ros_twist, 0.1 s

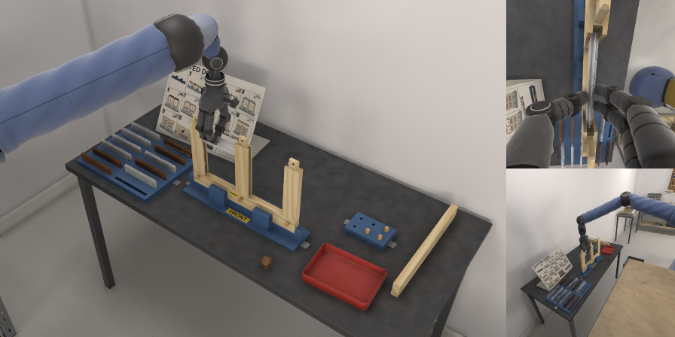R 914 -267 254, -10 -2 -100, -100 2 10, 5, tips 0 -14 176, 15 13 178, -15 13 178. Base. Camera -200 -1212 1331, 63 45 -64, 58 -81 0

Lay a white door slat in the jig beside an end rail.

twist: {linear: {x: -0.001, y: -0.002, z: -0.226}, angular: {x: 0.00, y: 0.00, z: 0.00}}
gripper: {position: 0.000}
thumb: {thumb_x: 0.000, thumb_y: 0.000, thumb_z: 0.000}
index: {index_x: 0.000, index_y: 0.000, index_z: 0.000}
middle: {middle_x: 0.000, middle_y: 0.000, middle_z: 0.000}
cmd_vel: {linear: {x: 0.000, y: 0.000}, angular: {z: 0.00}}
